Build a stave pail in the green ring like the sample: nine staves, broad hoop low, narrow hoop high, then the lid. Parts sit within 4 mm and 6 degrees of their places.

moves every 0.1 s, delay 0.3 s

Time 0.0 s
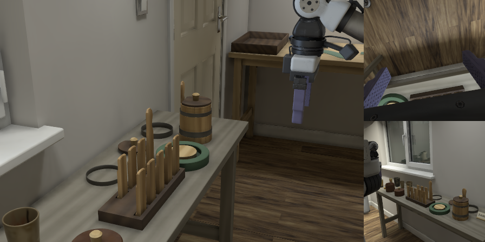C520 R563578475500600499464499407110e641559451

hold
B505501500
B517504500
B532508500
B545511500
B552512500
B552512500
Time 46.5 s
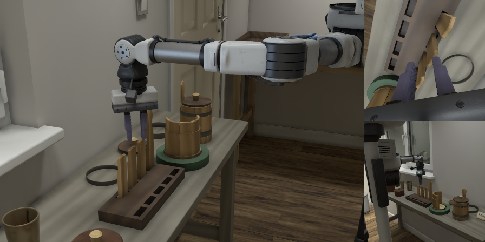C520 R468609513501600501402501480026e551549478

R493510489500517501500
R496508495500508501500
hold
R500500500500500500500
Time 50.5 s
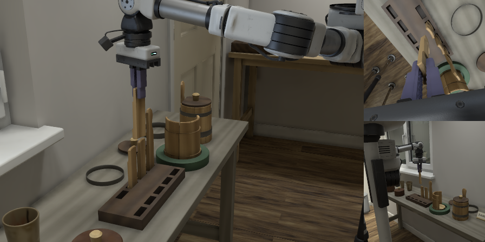C520 R473581517499600499430500572008e554536478

R530500548500538500500e492503506
R529501549501537499500e487503511
R528500550501537499500e484503514
R526500551500537500500e480505518
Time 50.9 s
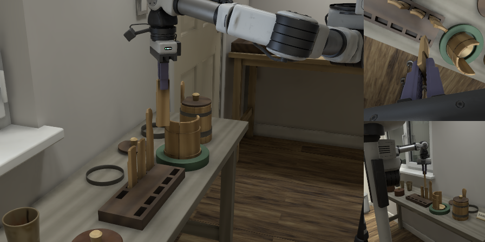C520 R487581537499600499479501598008e555537478

R525500551500537500500e478503522
R522501550501536499500e477503525
R519504546501533499500e478504526
R514515536500525500500
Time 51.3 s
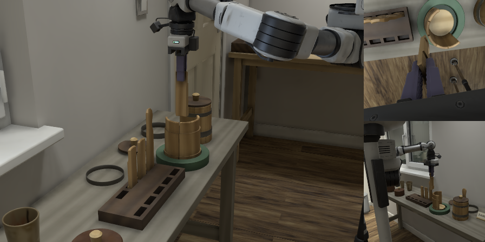C520 R499581558499600500533501594008e548538483

R509527524500516500500
R505541512501508500500e494521503
R502550503e498526498
R500552499e500526496
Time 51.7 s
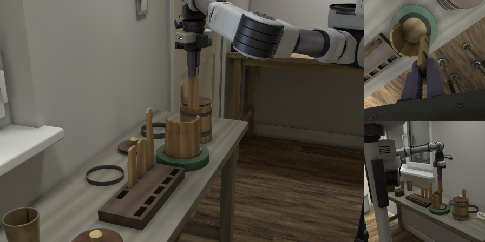C520 R507584577499600500573501569008e539540494

R500548500e500523498
R500536500
R500523500
R500510500
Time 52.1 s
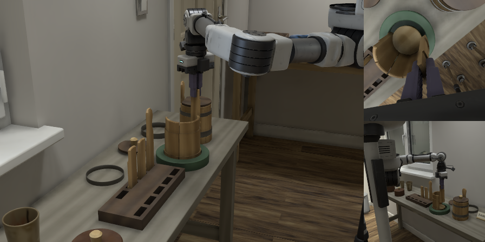C520 R508603580499600500577500563008e537550494

hold
hold
hold
R499500499
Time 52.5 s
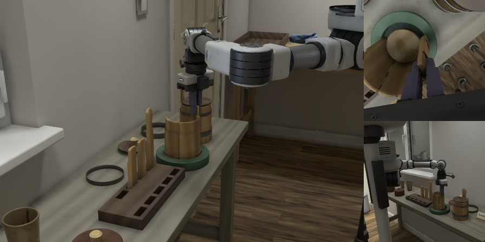C520 R508615580499600501577500564008e537556494

R499501498
R499502497500501500500
R499503497
R499505498
R499507499
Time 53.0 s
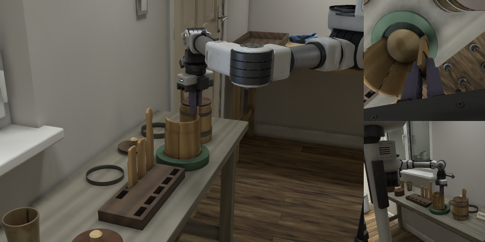C520 R508615580499600501577500563008e537556494

R500510500
R500511500
R500509501
R500507500500500500518
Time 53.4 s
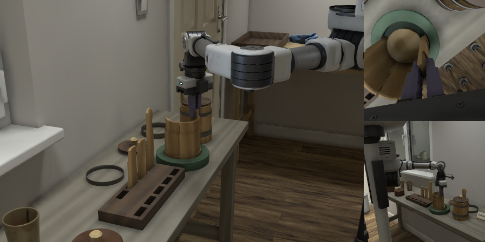C520 R508617579499600501578500563008e538557493

hold
R500501500
hold
hold
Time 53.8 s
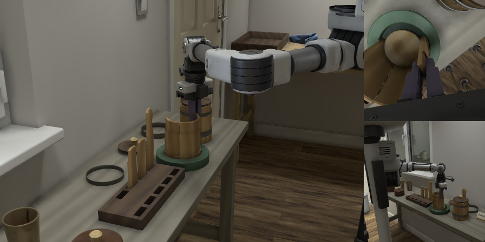C520 R508621579499600501578500563008e538560493

hold
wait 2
R500494500
R500486500
R500477498500499500500
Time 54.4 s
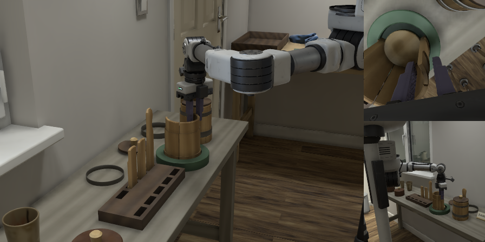C520 R508621579499600501578500563026e538560493

R499473495500497500500
R498479486500490500500
R496488476500482500500e513489484
R492495465500474500500e520492476
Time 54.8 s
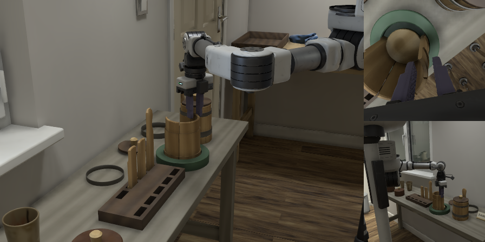C520 R508616579499600501577500563026e538557493

R489499457500468500500e524496473
R487500454500464499500e524500475
R484500455499463499500e522500478
R481501457499463499500e518498484
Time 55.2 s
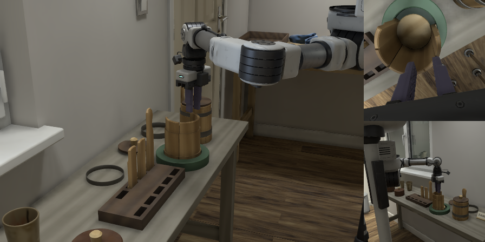C520 R506609569499600500560500580026e543553486

R479501459500464500500
R476500461500464500500
R473499462499463500500
R471500464499463500500e503496498
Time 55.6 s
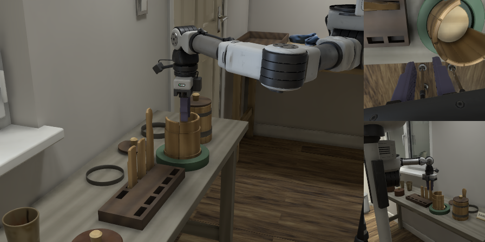C520 R499609550500600500510500599026e553553477

R469501465500464500500e500496500
R465500467500464500500
R463501470499464500500
R463503473499466500500
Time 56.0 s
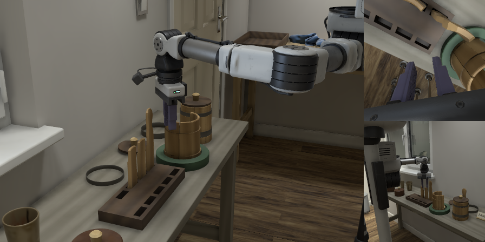C520 R488609534500600500457500590026e556553474

R466504477500469500500e486501512
R474508484500477500500e488500511
R483511491499486501500e491504508
R491508497499494501500e496504504
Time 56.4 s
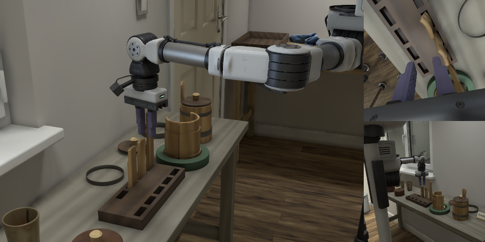C520 R473610520500600500417500556026e552553477

hold
hold
hold
R500504501
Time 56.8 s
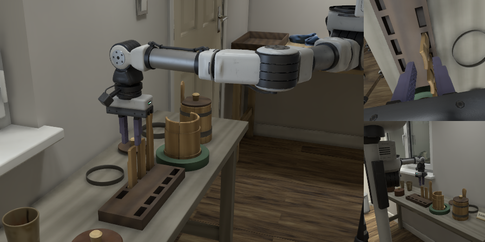C520 R465613516500600500406500535026e549554480

R500509501500501500500e500500500
R501516501
R500520501
R500520501
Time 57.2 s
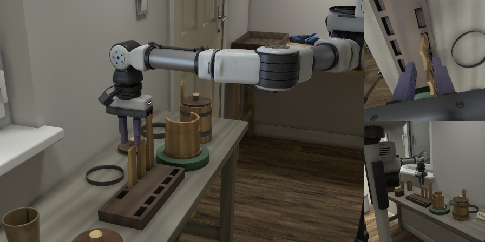C520 R465613516500600500406500535026e549555480

R500512501
R500505500500500501500
hold
hold
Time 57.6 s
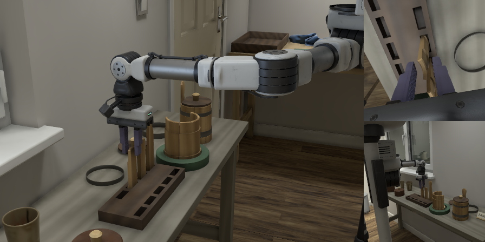C520 R465621516500600500407500536026e548558481

R500500500500500500474
hold
hold
hold
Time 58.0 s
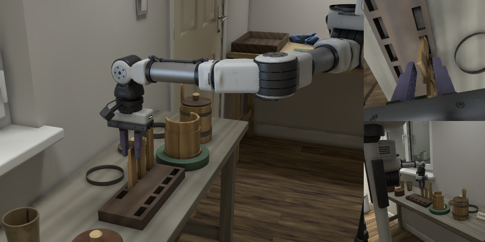C520 R465622516499600500407499536026e549558480

hold
hold
hold
hold
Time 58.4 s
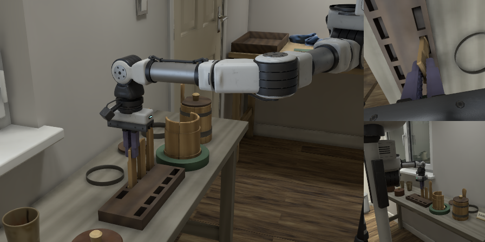C520 R465622516499600500407499536008e549558480

R500493500
R500484500
R500468500
R500456499e499475501
R500447500e500469502
R500444500
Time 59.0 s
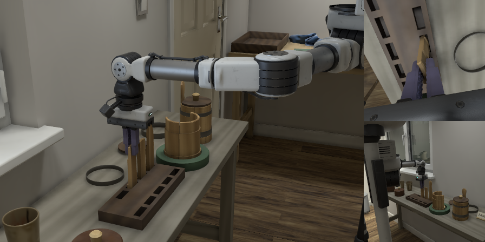C520 R465619516499600500407499536008e549557480

R500446500
R501451501500501500500
R509463507500505499500e504480501
R517476513500510499500e507485497
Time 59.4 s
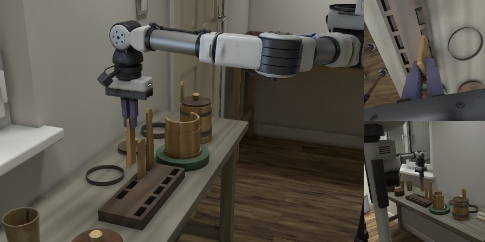C520 R465598516499600500407499535008e549546481

R528489523500518500500e511493491
R536497532500524500500e511499490
R539500539500527500500e509501492
R537501542500528499500e503502497
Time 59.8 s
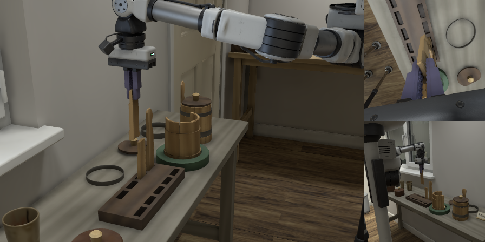C520 R469582519499600500409499542008e550538481

R533500545500528499500e497502502
R530500547501528499500e491503507
R526500549501529500500e487503511
R522500550500529500500e482501517
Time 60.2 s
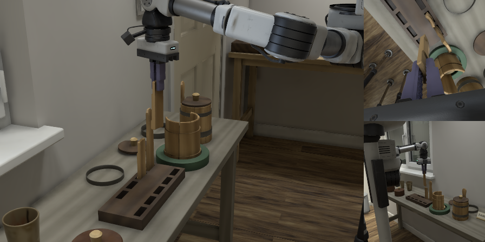C520 R484581534499600499431500573008e554538478

R518500552500528500500e477500524
R514500553500528500500e475500528
R510501553500527500500e474500532
R506504551500525500500e475502533
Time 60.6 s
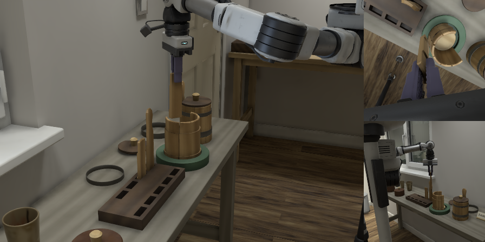C520 R496581555499600500467500595008e549538483

R503514540501519500500e480508527
R502527527501512500500e487514516
R501541513501506500500e493520506
R500550504
